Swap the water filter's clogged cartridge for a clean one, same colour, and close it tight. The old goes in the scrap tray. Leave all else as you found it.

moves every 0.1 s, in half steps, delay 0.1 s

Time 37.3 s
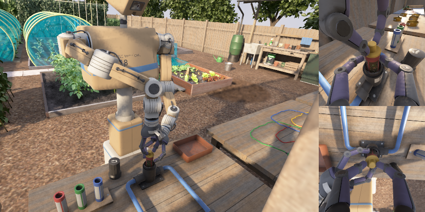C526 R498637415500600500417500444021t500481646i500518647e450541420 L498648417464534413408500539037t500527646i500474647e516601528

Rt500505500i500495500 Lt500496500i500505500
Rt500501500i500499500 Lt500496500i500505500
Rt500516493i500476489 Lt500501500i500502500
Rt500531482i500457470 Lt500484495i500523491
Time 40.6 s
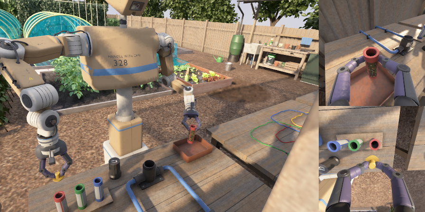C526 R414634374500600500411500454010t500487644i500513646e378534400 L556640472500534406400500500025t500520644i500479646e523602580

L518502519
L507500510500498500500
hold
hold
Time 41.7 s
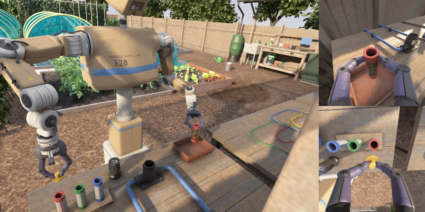C526 R414634373500600500411500454010t500487644i500513646e378534400 L561641476503534406400500496025t500521644i500479646e523601582

R508506485 L501518501
R514518468 L501538501
R514524462 L501548501
R513524467 L501550501
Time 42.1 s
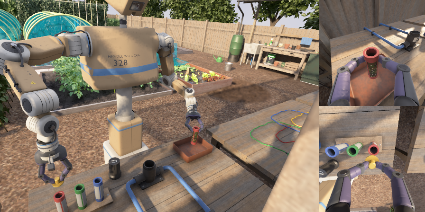C526 R416637369500600500411500454010t500487644i500513646e382536399 L561647476503534406400500497025t500521644i500479646e524602580

R506524480 L500546503
R503524494 L500538503
R499522501 L500524503
R500522503 L500512503t500469485i500547470
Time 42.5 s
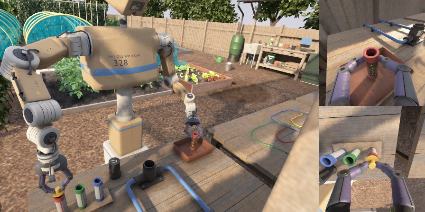C526 R418643364500600500411500454010t500487644i500513646e389540399 L562657476503534406400500497025t500521644i500479646e526602576

R500520503 L500506503t500489496i500519493
R500520503t500537475i500448453 L500502500t500501500i500499500
R500524503 L500500500t500503500i500497500
R498524504t500537474i500448455 Lt500504500i500496500
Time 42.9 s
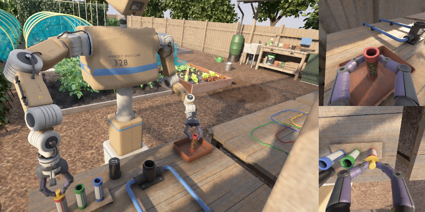C526 R418647364500600500411500454010t500487644i500514645e391543399 L561659476503534406400500497029t500523645i500477647e526603574

R498524504 Lt500516501i500485500
Lt500517501
Lt500510501i500489500
Li500496500
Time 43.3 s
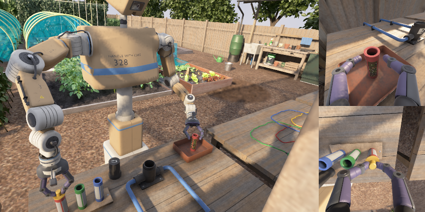C526 R418647364500600499411499454010t500488643i500514645e391543399 L562659477503534406400500497056t500538646i500465647e527603574

hold
hold
L497498497
L497498494
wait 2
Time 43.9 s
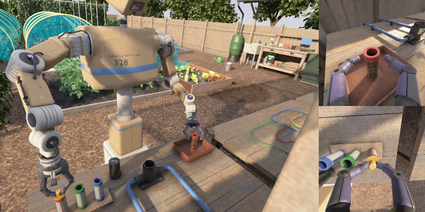C526 R418647364500600499411499454010t500488643i500514645e392543399 L562659476503534406400500497058t500538646i500463647e527603574

hold
R497502503 Lt500511500i500490500
R497478503 L497496503t500506500i500494500
R497454503e486466497 L498488521t500509500i500490500
R497430506e482450498 L497482544
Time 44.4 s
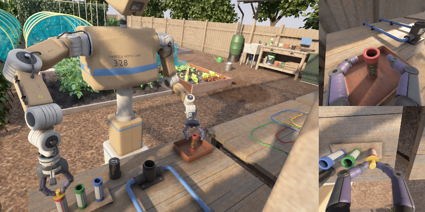C526 R418644364500600500411500454010t500488644i500514645e391542399 L562659476503535406400500497071t500544646i500457647e526603574

R497404508e477442502 L495478556t500504500
R503386509 L496474558
R525386518 L498466551
R551402534 L500456544
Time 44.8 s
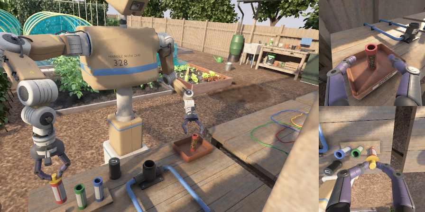C526 R419624365501600499411500454010t500488644i500514645e384530399 L561654487504535406400500496080t500548646i500452647e524600584

R580440551 L500448538
R601476565 L499444534
R608496572 L499446528
R608498572 L498452524
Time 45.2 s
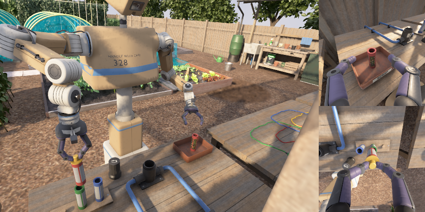C526 R437614377500600499411499454010t500488644i500514645e391523399 L561643495504535406400500496080t500548646i500452647e520596593

R606498570 L498466518
R608498572 L497478511
R608500572e598496518 L498490504
R609500571e606490529 L500496503
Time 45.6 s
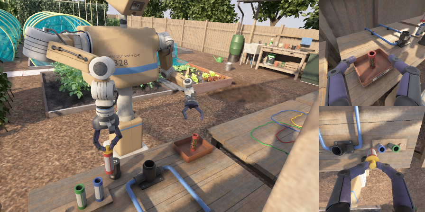C526 R461614392500600500411499454010t500488644i500514645e410524399 L560636498503535406400500496080t500548646i500452647e519593598

R606498568e603494538
R605496569e603504546
R599498566e594508552
R591500563500500497500
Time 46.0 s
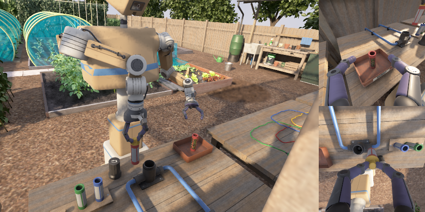C526 R485614407499600500411499454010t500488644i500514645e433523408 L561636498503534406400500496080t500548646i500452647e519593598

R565508546
R537514525
R514514509 L496496498
R500510503
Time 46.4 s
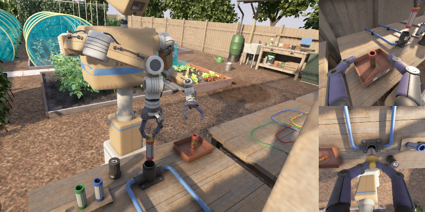C526 R498617416500600500411500454010t500488644i500514645e447526418 L561637498503534406400500496080t500548646i500452647e519593598

hold
hold
R497498500
hold
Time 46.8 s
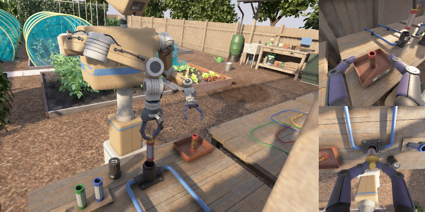C526 R498618416500600500411500454010t500488644i500514645e448527418 L561636498503534406400500496080t500548646i500452647e519593598

hold
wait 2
R494496500 L496496501
R492498500
R492498500
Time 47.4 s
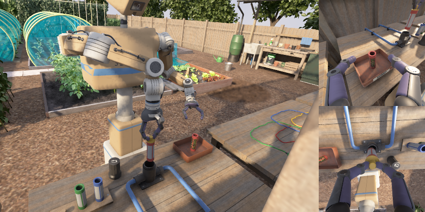C526 R498618416500600500411500454010t500488644i500514645e448527418 L561636498503534406400500496080t500548646i500452647e519593598

hold
hold
R496514498
R494532497
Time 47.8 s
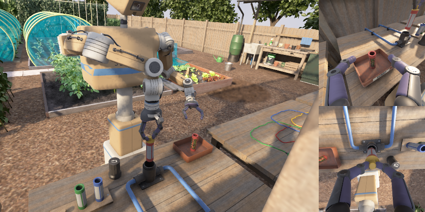C526 R497618415500600500411500454010t500488644i500514645e447527417 L561636498503534406400500496080t500548646i500452647e519593598

R496546498
R496552498
R496550501
R496542501
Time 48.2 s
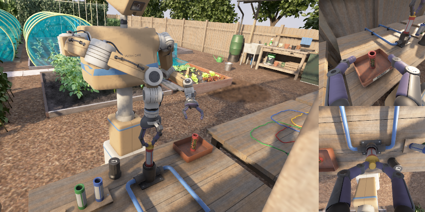C526 R497628415500600500411500454010t500488644i500514645e448533418 L561636498503534406400500496080t500548646i500452647e519593598

R497534503
R496528501
R497518500
R497510500t500529483i500456469
